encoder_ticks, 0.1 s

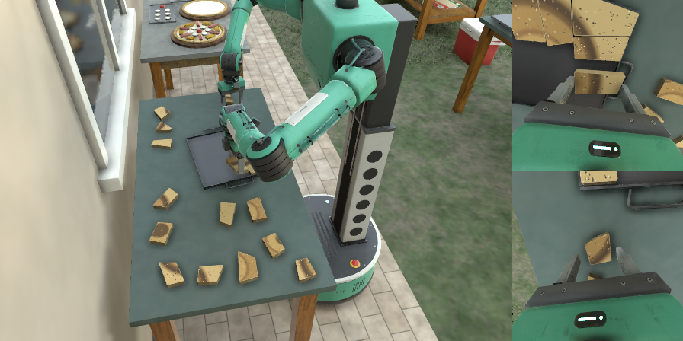R joints 82 63 -118 125 -115 64 -38, 404 -297 56, 0 1 -100, 96 28 0, 71. L joints 73 34 -103 115 67 -76 -81, 449 100 63, 0 1 -100, -23 97 0, 88. Torso joints 775. Base. Camera 578 1217 1039, -13 -73 -67, -98 19 -1
2976,2762,706,3467,735,2773,1620,71,2878,2431,874,3351,2806,1181,1123,88,775,0,0,2048

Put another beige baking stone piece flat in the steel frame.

2985,2763,683,3457,732,2756,1614,71,2869,2415,874,3353,2798,1179,1149,78,775,0,0,2048
